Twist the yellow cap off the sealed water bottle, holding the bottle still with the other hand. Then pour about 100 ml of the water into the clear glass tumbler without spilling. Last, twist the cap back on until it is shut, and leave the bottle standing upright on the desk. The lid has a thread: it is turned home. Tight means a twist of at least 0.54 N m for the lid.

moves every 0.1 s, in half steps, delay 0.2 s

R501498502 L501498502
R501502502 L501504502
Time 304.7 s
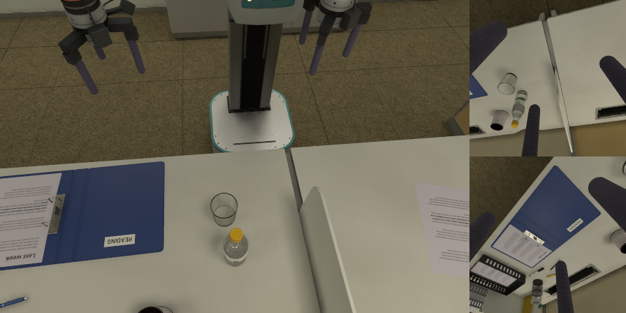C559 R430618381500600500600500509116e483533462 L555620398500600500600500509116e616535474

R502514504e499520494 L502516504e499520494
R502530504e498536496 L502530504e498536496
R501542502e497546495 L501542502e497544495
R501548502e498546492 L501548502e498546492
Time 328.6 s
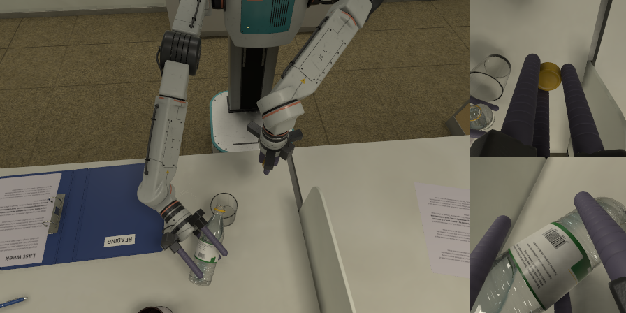C559 R490699290566523429429488430082e465629417 L526680354500600500595500531030e580599435

R500480500485500505500
R500482500487500504500
R501480502485500505500e505516497
R501478502485500505500
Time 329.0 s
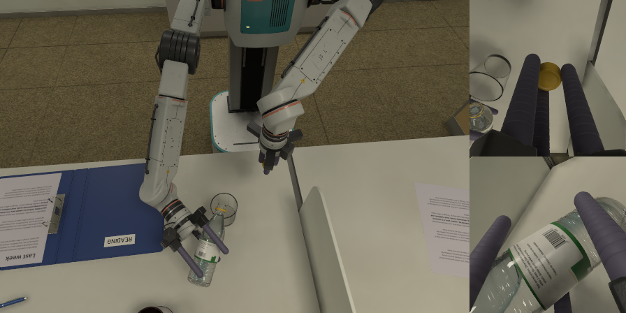C559 R490696289566518427430479432082e464629417 L526680354500600500595500531030e580599435

R503480501487500504500
R501482502490500503500
R500490504495500503500
R502492504496500502500
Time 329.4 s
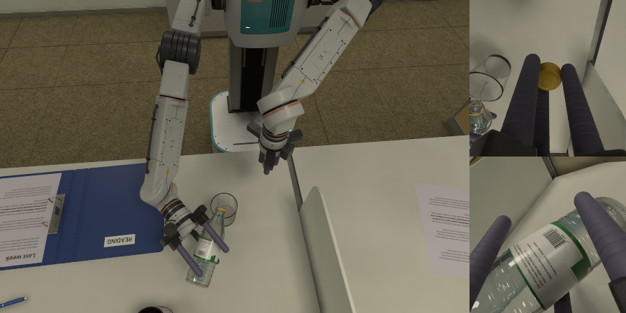C559 R490692289565511425431468435082e465629417 L526680354500600500595500531030e580599436

R502492504
R502492504498500501500
R502492504496500502500
R502492504
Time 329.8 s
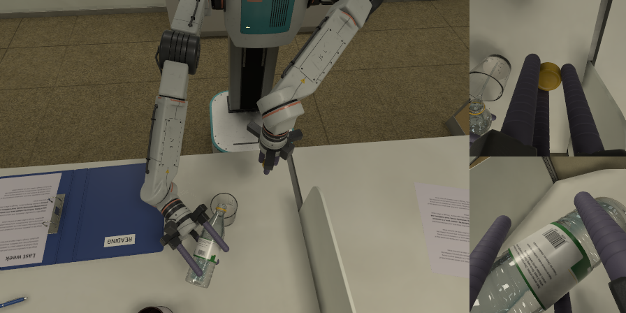C559 R490692289565509425431465436082e465629417 L526680354500600500595500531030e580599436

Re488512499
R502492504498500501500
R500492504
R503492505498500501500
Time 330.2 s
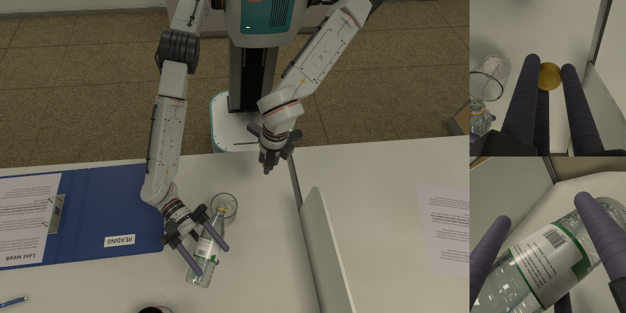C559 R490691289565508425431464437082e463629417 L526680354500600500595500531030e580599435

hold
R504492503498500501500
hold
R502494504498500501500
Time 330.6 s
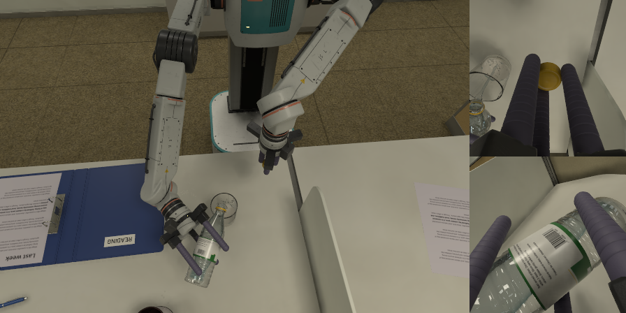C559 R490691289565508424432463438082e463628417 L526680354500600500595500531030e580599435

hold
R502494504498500501500
hold
hold
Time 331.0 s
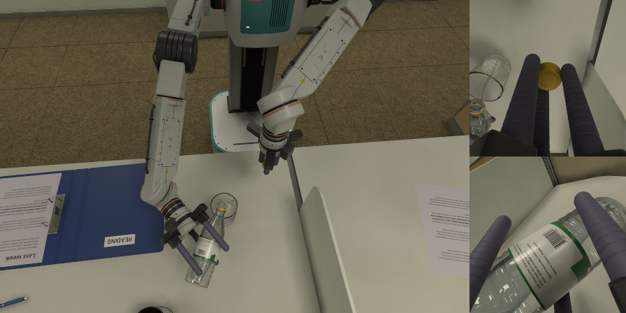C559 R490690289565507424432462438082e463628417 L526680354500600500595500531030e580599435

hold
hold
R501492506
hold
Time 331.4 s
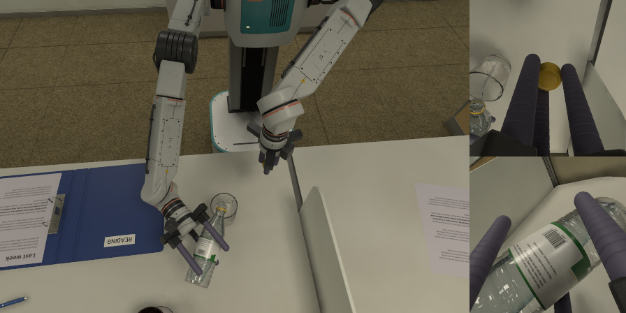C559 R490690289565507424432461438082e463629417 L526680354500600500595500531030e580599435

hold
hold
hold
hold
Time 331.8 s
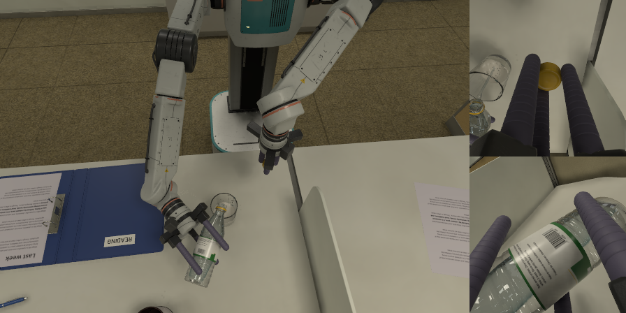C559 R490690289565507424432461438082e463628417 L526680354500600500595500531030e580599435

R502492504498500501500
R503490505496500502500
hold
R502494504498500501500
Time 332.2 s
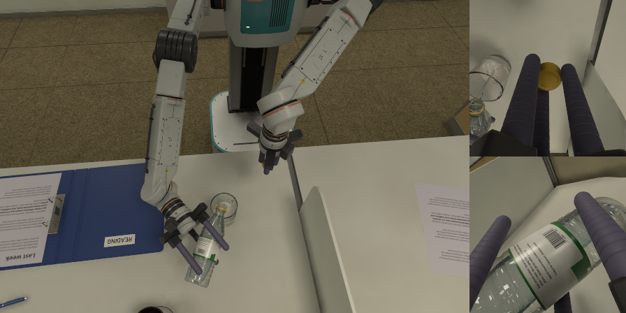C559 R490690289565506424432461438082e463628417 L526680354500600500595500531030e580599435

hold
R502494504498500501500
hold
hold
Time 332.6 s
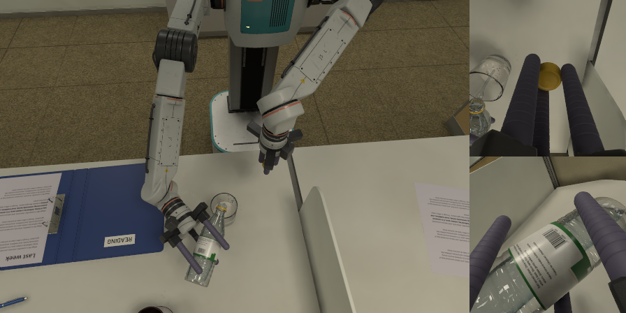C559 R490689289565506424432459439082e463628417 L526680354500600500595500531030e580599435

R501502502506500499500
R499510503516500497500
R503518505523500493500
R504520507527500491500
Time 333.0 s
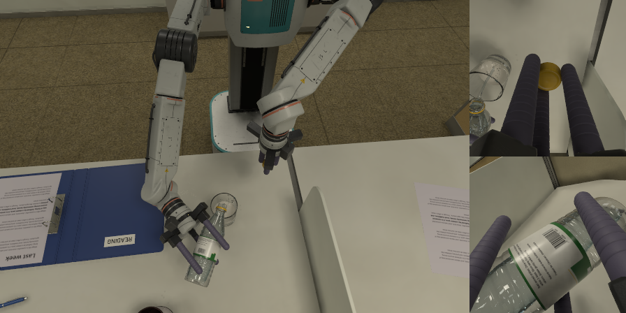C559 R490690289565506424432460438082e463628417 L526680354500600500595500531030e580599435

R504518507523500493500
R504512507518500496500
R503504505
R502496504502500499500
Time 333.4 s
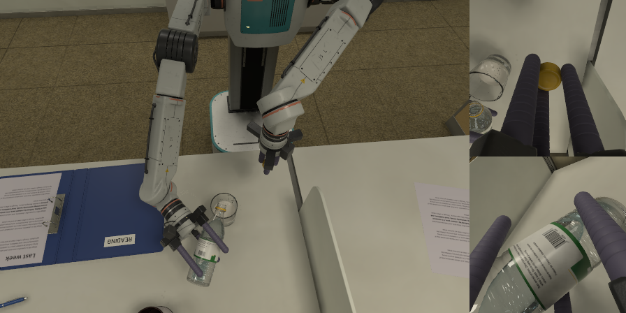C559 R490695289566516426430476432082e463628417 L526680354500600500595500531030e580599435

hold
hold
hold
R502496508506500499500
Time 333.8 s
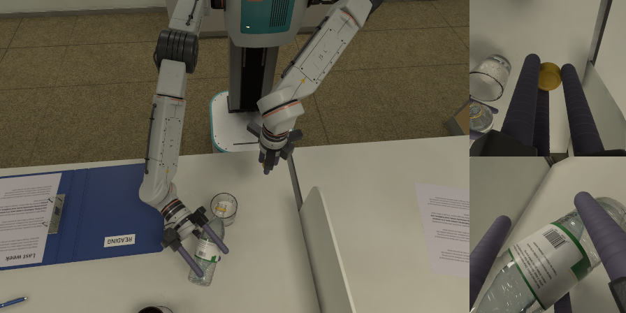C559 R490696290566519427430480431082e463628417 L526680354500600500595500531030e580599435

R503496512515500495500
R506494517523500493500
R506494522529500490500
R504494522532500489500
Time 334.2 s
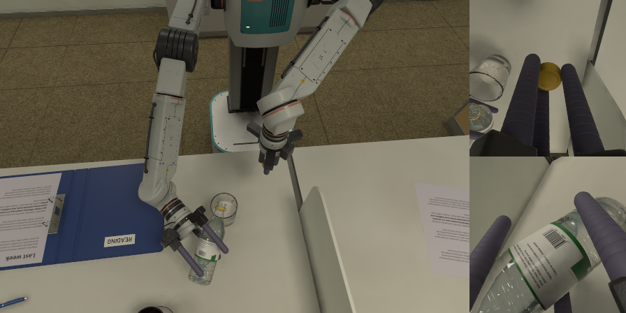C559 R490696290566521428430486430082e463627417 L526680354500600500595500531030e580599435

R496496529533500490500
R477494540532502489500e496480502
R459492553531502487500
R442492564528504489500
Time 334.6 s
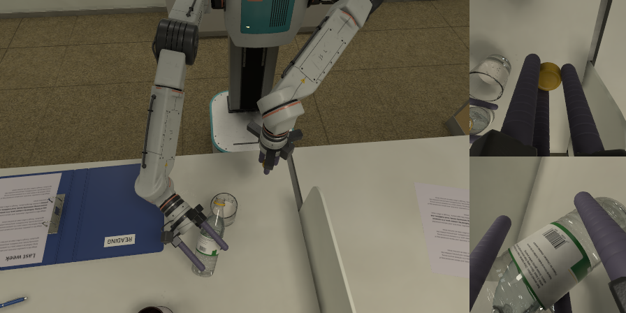C559 R490697295568533435429508430082e464620418 L526680354500600500595500531030e580599435

R431492572526504489500
R435494581526504489500e466462517
R448496590526504489500e476458519 L502494504500498500500
R470498597526504489500e482452522 L498478510500494500500
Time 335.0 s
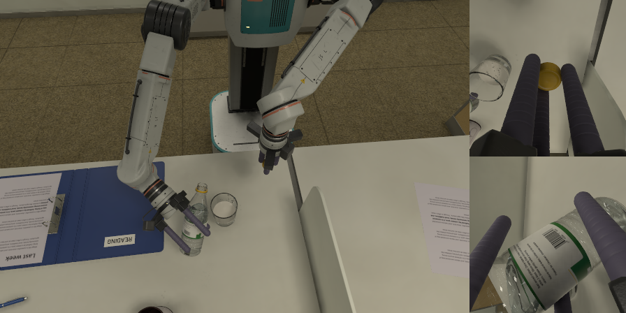C559 R478696308570540441429530437082e458610421 L526680354500600500595500531030e580599435

R486498603526504489500e485452523 L492456515498490501500
R502498604526504489500e494454523 L485430523498484501500
R516500606526504489500e503456523 L479414530500478500500
R534502601526504489500e510460520 L475412535502474499500
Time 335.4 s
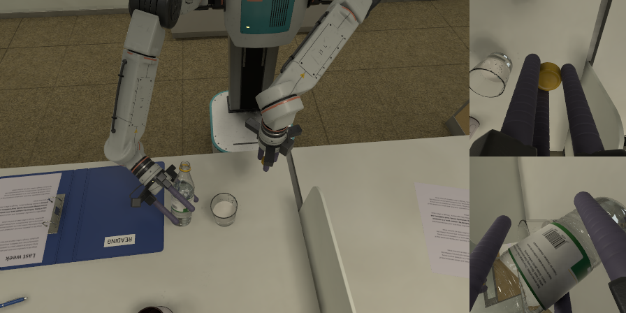C559 R470696328571546446429548448082e453597427 L525676355500600500594500535030e580596437

R547504595523504489500e516464519 L472418538502472499500
R561504584520504490500e523470515 L466436544500470500500
R573502576519502493500e529474513 L463456547500468500500
R584500566517502494500e537476511 L460474551500466500500
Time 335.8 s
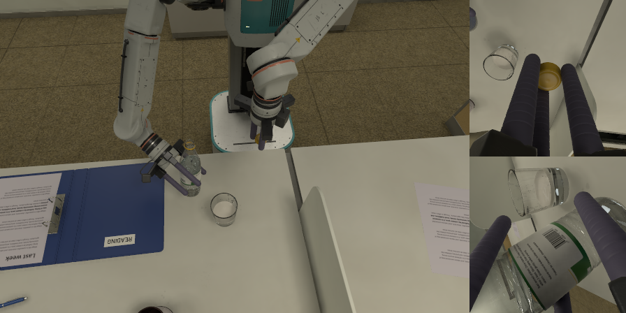C559 R475697350573550452432562461082e455586433 L518657362500600500585500552030e576587443

R588502557515502495500e541482507 L459486552501466502500
R592502551513502494500e540488505 L457500552501466502500
R588500544511502495500e538490506 L460514551500470500500
R569500535507500496500e529494504 L475526535500482500500
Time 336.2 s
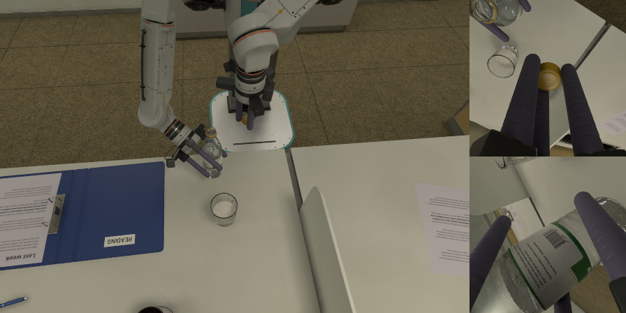C559 R492699364574552457435570472082e463579437 L509651372500600500569500572030e571579450

R548498525505500497500e521498501 L492532515
R524498513e508502498 L499522503501498502500
hold
hold
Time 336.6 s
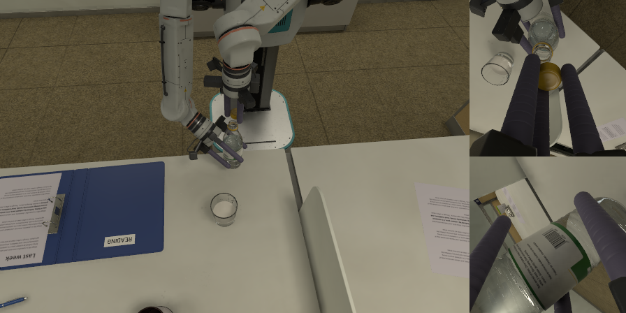C559 R508699372575552459437574477082e470577439 L503656379501600500558500582030e567577453

L503496505
hold
hold
hold
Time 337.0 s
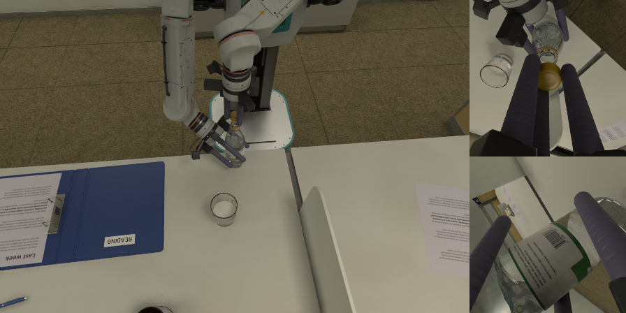C559 R508699372575552459437574477082e470576439 L503657379500600500557500582030e567577452

R503498501
R503498501
hold
R501496502
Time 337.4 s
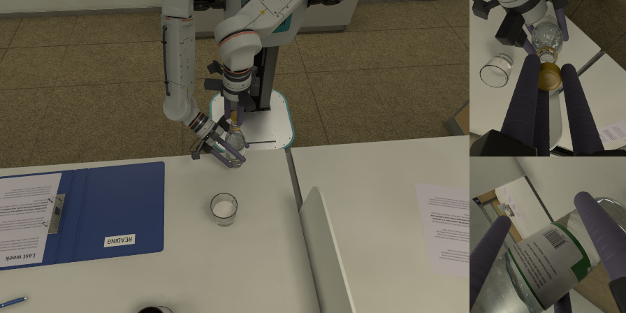C559 R508700372575552459437574477082e470577439 L503657379500600500557500582030e567577452

hold
hold
L502512499
L504528498
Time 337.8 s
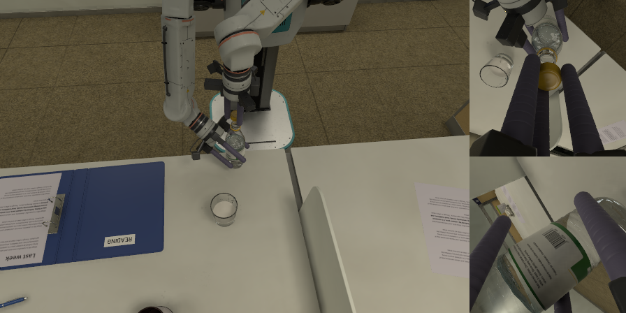C559 R509700372575552459437574477082e470577438 L503657379500600500557500582030e567577452

L504532498
L504528500e504516485
L504522503
L503518501
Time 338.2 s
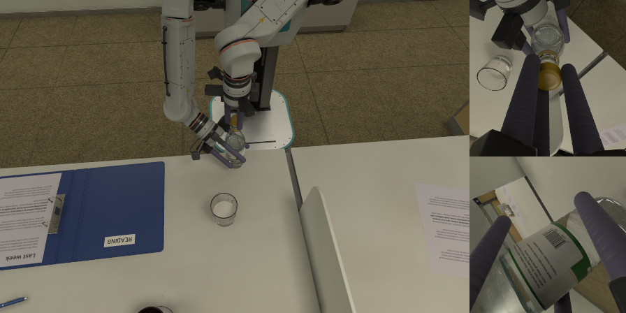C559 R508700372575552459437574477082e470577438 L503662378500600500557500582030e567579451

hold
L502512504498504501500
L502510504498520501500
L504510503497540499500
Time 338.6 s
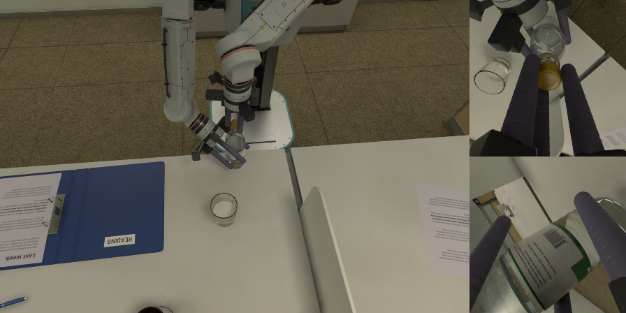C559 R509701372575552459437574478082e470577438 L503665378500600501557499582030e568580450

L504510503497566499500
L504512503500588500500e525532470
L505512502500598500500e530538465
L504504500498600501500e528536466
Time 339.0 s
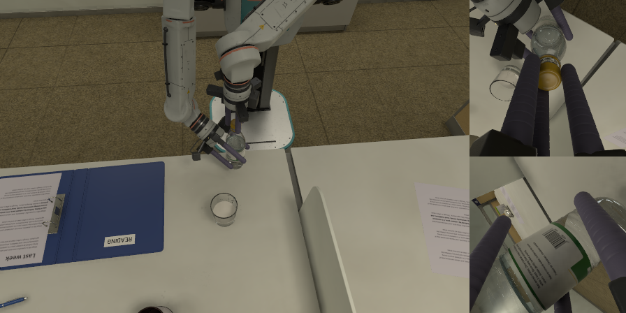C559 R509701372575552459436574478082e470577438 L503665378500600500579500561030e570581449

L503502501498600501500
L503502501500600500500
L503504501501598502500e522540472
L503504501501598502500
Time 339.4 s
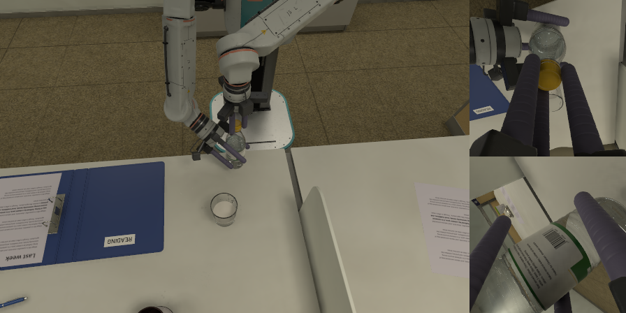C559 R509700372575553459436574478082e471577439 L503666378500600500600500491030e576587443

L505504502500598500500e520544472
L504502503500596500500
L504504503501594502500
L504504503500594500500e512544479
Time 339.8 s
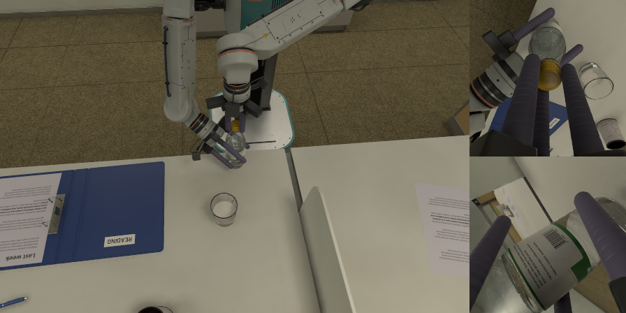C559 R509700372575552460436574478082e470577438 L503666378501600500567500426030e581593438

L505504502500594500500
L504504500500594500500e506546479
L504502500500594500500
L505504502500596500500e505546482
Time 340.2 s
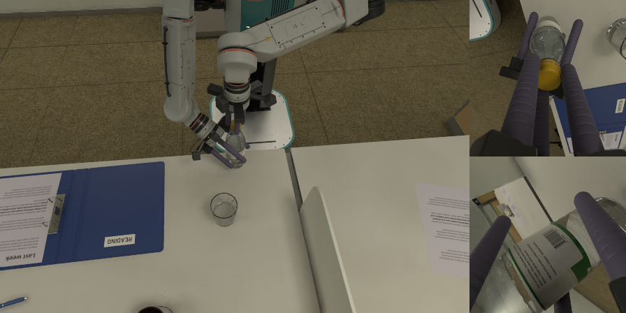C559 R509700372575552460436574478082e470577439 L503666378500600500502500400030e585601434

L505502502499596498500
L505504502499594498500e497548484
L504504500499594498500
L504504500499594498500
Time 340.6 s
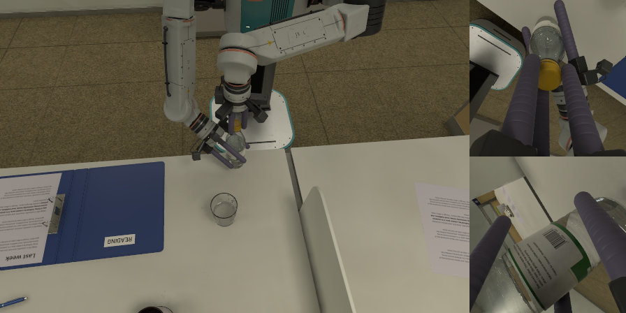C559 R509700372575552459436574478082e470577438 L503666378500600500435500424030e586609431

L504502500499594498500e493544490
L504502500499594498500
L506504499499594498500e492546493
L506504499497594499500
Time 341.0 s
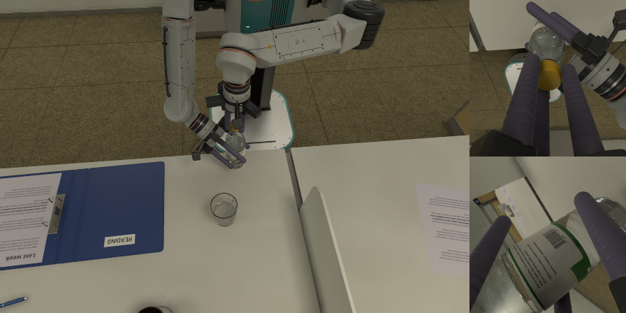C559 R509700372575552459437574478082e470577438 L503666379500600500401500485030e586617429

L504502500497588499500e491542495
L504502500497566499500
L504502500497540499500
L504502500497520499500
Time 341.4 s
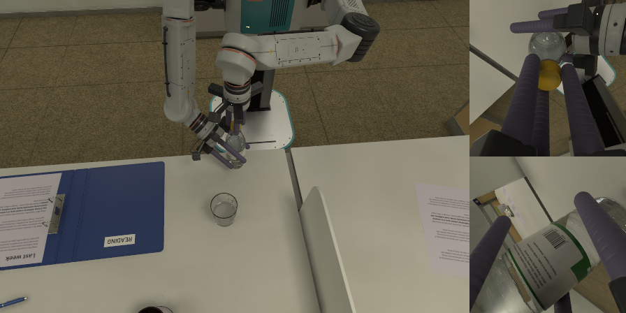C559 R509700372575552459437574478082e470577438 L503666378499600500415499552030e585625428

hold
hold
R500494504500498500500
L504502500497516499500
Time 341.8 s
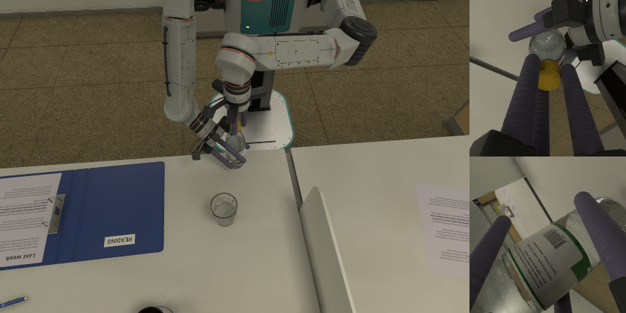C559 R509700372575552459436574478082e470577439 L503666379499600501426499567030e585627427

L504502500497550499500e487532497
L504500500497566499500
L504502500497542499500
hold
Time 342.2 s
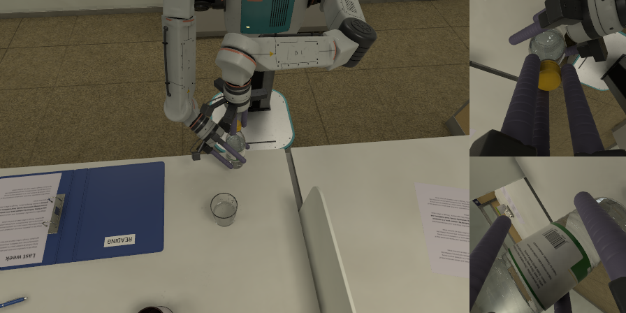C559 R509700372575552459436574478082e470577439 L503666378499600501438499578030e584630427

hold
hold
L504502500497514499500
L504502500497524499500
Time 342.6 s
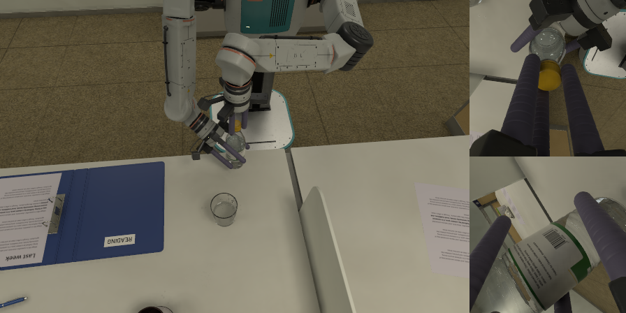C559 R509700372574552458436574478082e470577439 L503667378499600501452499588030e584632427

L504500500497518499500
hold
hold
hold
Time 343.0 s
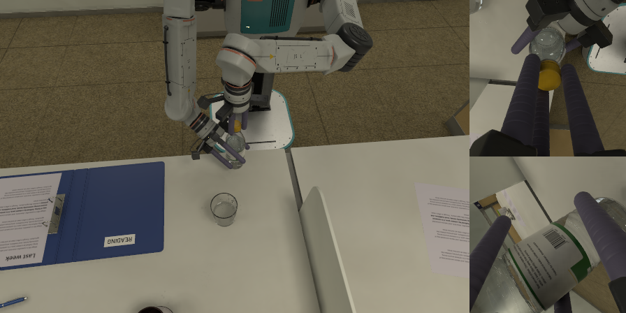C559 R508700371573553457435574480082e471576439 L503667378499600501458499591030e584632427

hold
hold
L504500500496508497530
hold
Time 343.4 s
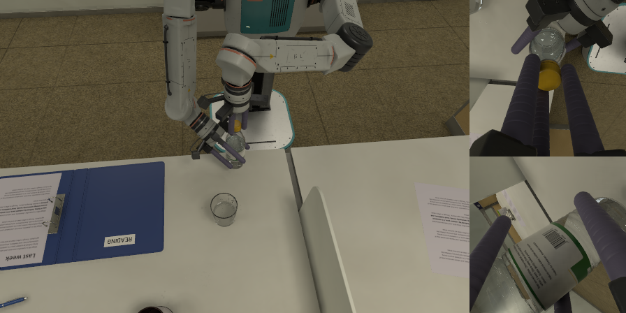C559 R508700371573553457435574480082e471576439 L503667378499600501459499591030e584632427

hold
hold
hold
R502496504 L502498504500502500500
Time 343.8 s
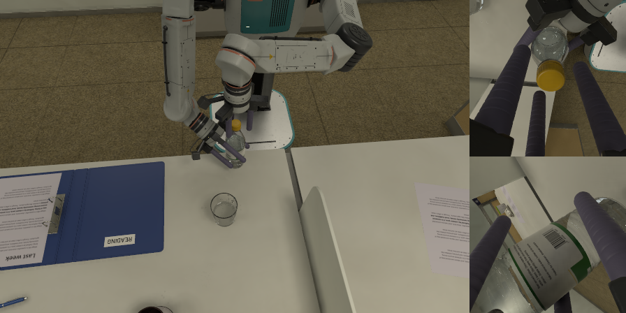C559 R508700372575552460437574477082e470577439 L503667378500600500460500592060e583633427

L502498504
hold
L502496504
hold
